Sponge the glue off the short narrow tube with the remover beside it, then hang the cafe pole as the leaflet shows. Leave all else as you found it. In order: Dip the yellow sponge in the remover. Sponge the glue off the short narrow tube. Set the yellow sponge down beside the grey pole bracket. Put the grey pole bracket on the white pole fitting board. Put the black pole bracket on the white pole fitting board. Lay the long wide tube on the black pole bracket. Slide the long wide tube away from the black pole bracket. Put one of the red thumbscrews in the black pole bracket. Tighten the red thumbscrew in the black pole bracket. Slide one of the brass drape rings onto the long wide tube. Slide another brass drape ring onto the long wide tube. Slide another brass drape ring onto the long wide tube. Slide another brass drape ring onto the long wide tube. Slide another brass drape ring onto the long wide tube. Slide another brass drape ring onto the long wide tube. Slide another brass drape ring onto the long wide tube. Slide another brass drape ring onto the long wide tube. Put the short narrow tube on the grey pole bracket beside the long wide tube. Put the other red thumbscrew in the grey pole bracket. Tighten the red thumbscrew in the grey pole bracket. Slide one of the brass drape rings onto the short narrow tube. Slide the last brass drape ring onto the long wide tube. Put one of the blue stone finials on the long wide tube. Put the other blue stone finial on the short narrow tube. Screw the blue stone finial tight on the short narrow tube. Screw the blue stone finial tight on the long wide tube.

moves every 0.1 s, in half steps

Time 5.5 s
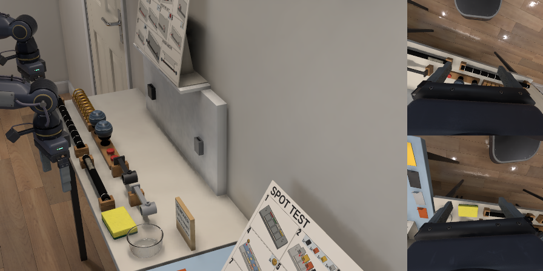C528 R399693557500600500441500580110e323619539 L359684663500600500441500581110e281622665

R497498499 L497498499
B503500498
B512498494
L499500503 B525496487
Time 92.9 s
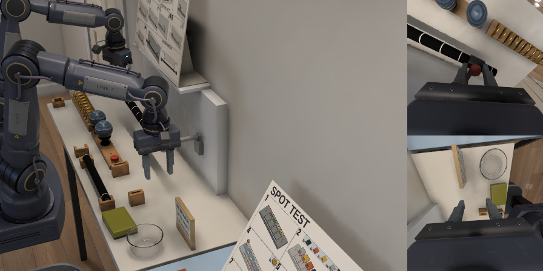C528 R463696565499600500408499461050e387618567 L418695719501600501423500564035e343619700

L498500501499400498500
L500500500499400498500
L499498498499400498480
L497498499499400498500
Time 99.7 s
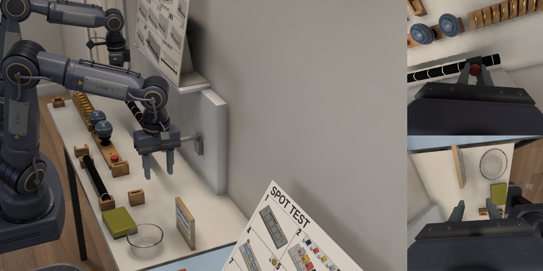C528 R463696565499600500408499461050e387618567 L418696719501600501505499600024e343620703

L497498499502608499500
L497498499502608499500
L497498499502608499500
L497498499502610499500e501500502
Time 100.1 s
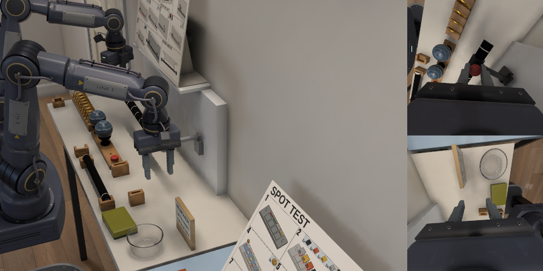C528 R463696565499600500408499461050e387618567 L418696719501600501575499566024e342621705

L497498499502610499500
L499498498502610499500
L499498498502608499514
L497498499502610499511
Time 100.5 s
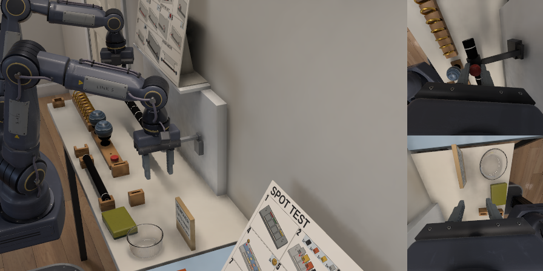C528 R463696565499600500408499461050e387618567 L418696719501600501600499502024e342621706

L497498499502602499500
L497498499501564497500
L500500500499524498500
hold
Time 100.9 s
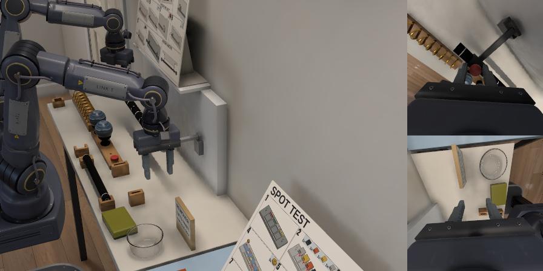C528 R463696565499600500408499461050e387618567 L418696719501600501589499454035e341621707

hold
L497498499
hold
hold
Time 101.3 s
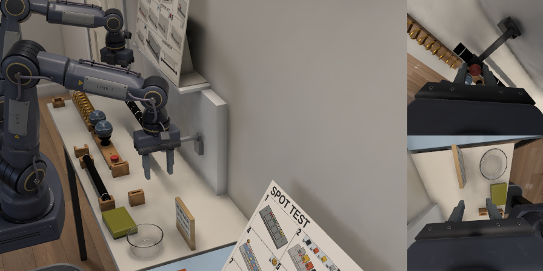C528 R463696565499600500408499461050e387618567 L418696719502600501589499454035e341622707

hold
L498498501500502500500
L498498501500496500500
L497500499500458500500
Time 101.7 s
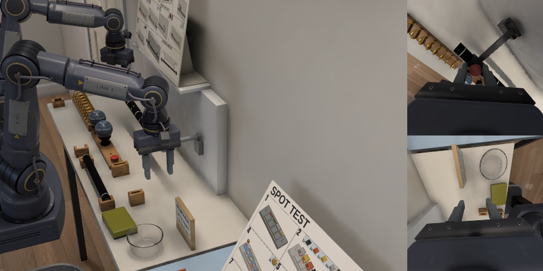C528 R463696565499600500408499461050e387618567 L418696719501600501591499458035e341622707

L499500498499416498500
L499498498499396498500
L497498499499392498500
L497498499499392498500
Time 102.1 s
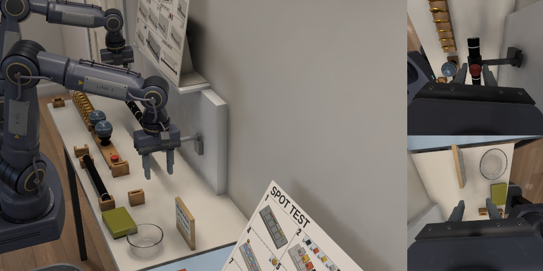C528 R463696565499600500408499461050e387618567 L418696719502600501594498533035e342621705

L498498501497390499500
L498500501497390499500
L497500499497392499500
L497498499499394498500
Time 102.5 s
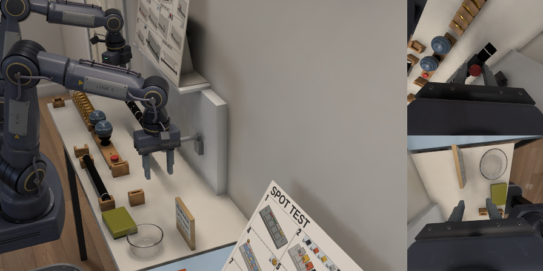C528 R463696565499600500408499461050e387618567 L418696719502600501542499591035e342620704

L497498499499390498500
L499500498497390499500
L500500500497392499500
L498498501497392499500
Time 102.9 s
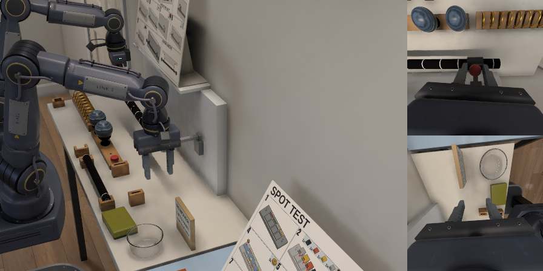C528 R463696565499600500408499461050e387618567 L419696719502600501463500593035e343620702

L497498499497392499500
L497498499499390498500
L499500498500390500500
L497500499497392499500
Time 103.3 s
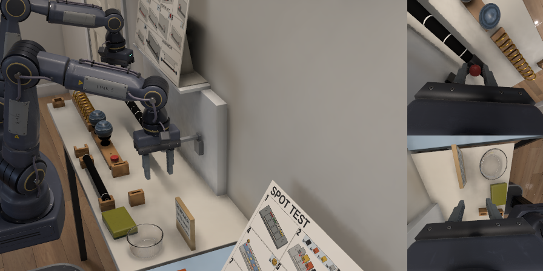C528 R463696565499600500408499461050e387618567 L419696719501600501408501538035e343619699

L498498501497392499480
L498498501499390498500e507496481
L497498499499400498500
L497498499499452498500
